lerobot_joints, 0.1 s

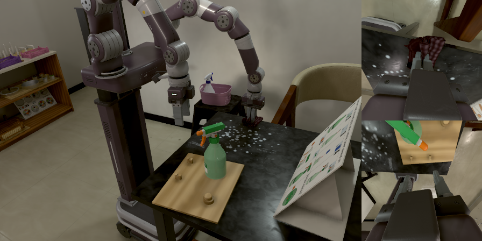R joints 4 5 52 90 0 34 -18, 400 -214 1003, -1 0 -100, 25 -97 0, 56. L joints 8 63 36 59 0 26 82, 462 246 769, -8 -1 -100, 100 1 -8, 8. Torso joints 796. Base. Camera 926 -914 1488, -53 69 -49, 82 56 -10
{"right_j1.pos": 4.1, "right_j2.pos": 5.0, "right_j3.pos": 52.0, "right_j4.pos": 89.9, "right_j5.pos": -0.2, "right_j6.pos": 33.6, "right_j7.pos": -18.4, "right_grip.pos": 60, "left_j1.pos": 8.1, "left_j2.pos": 62.9, "left_j3.pos": 36.4, "left_j4.pos": 59.3, "left_j5.pos": 0.0, "left_j6.pos": 25.9, "left_j7.pos": 82.4, "left_grip.pos": 9, "t1.pos": 795.8, "forward.pos": 0.0, "left.pos": 0.0, "turn_left.pos": 0.0}

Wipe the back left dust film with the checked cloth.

{"right_j1.pos": 4.0, "right_j2.pos": 5.2, "right_j3.pos": 51.9, "right_j4.pos": 89.7, "right_j5.pos": -0.3, "right_j6.pos": 33.8, "right_j7.pos": -18.4, "right_grip.pos": 60, "left_j1.pos": 7.1, "left_j2.pos": 68.2, "left_j3.pos": 32.5, "left_j4.pos": 52.5, "left_j5.pos": 0.4, "left_j6.pos": 24.5, "left_j7.pos": 83.1, "left_grip.pos": 6, "t1.pos": 795.3, "forward.pos": 0.1, "left.pos": -0.2, "turn_left.pos": 0.0}
